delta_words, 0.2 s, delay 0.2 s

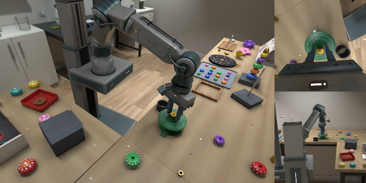R 174 451 458, -1 100 -1, -57 1 82, 37. Camera 525, 3 60 80, 100 -6 0

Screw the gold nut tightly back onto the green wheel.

R right 0 tipaway 1 ccw 52
